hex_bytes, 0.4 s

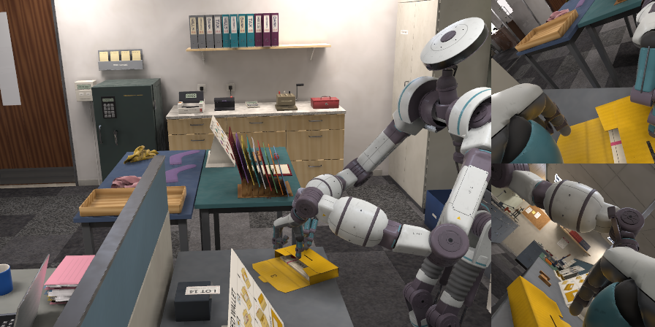R 217 843 1731, -18 73 -66, 8 -66 -75, 17, tips 21 32 152, 23 84 155, 9 54 93. L 129 817 1636, -1 100 1, 71 1 -70, 56, tips 22 -7 153, 21 -114 155, 9 -54 93. Base. Camera 1714, -1 28 96, 100 3 0

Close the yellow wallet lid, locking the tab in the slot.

8008008008008008009848008008008008008008008008006DD7D88327FF7F84E1B768187777218168AF75A800800800800800800
